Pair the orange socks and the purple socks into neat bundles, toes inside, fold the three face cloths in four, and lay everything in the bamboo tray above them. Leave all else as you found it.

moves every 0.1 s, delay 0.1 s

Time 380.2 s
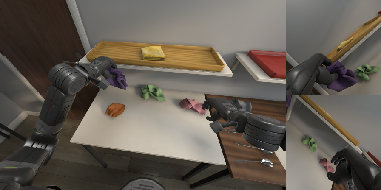C546 R573608326499594534497466594031t515524624i521569625m504569625r487570621l473571610e637552242 L467576361519584551470555422007t514464624i520442626m504442626r487448623l473448610e408607292 E508546

L501457509501496499500
L502461515501496500500
L503463523501496500500
L505465532502496500500
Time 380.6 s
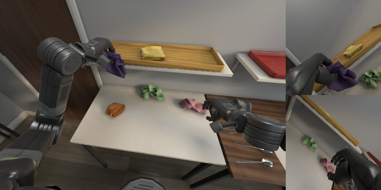C546 R573608326499594534497466594031t515524624i521569625m504569625r487570621l473571610e637552242 L468559366517583553475556421007t514464624i520442626m504442626r487448623l473448610e414596305 E508546

L506469539502496499500
L506475544l500501500
L506481545501497499500
L505489544
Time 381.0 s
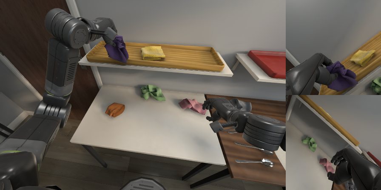C546 R573608326499594534497466594031t515524624i521569625m504569625r487570621l473571610e637552241 L471548381515582555479557420007t514464624i520442626m504442626r487448623l473448610e421586314 E508546

L505496543501498500500
L505501542
L505502542501499500500
L505503541
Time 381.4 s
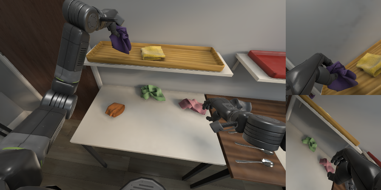C546 R573608326499594534497466594031t515524624i521569625m504569625r487570621l473571610e637552241 L473547399514583555480556420007t514464624i520442626m504442626r487448623l473449610e427581317 E508546

L505503539502499500500
L504505535
L503505530
L502509526
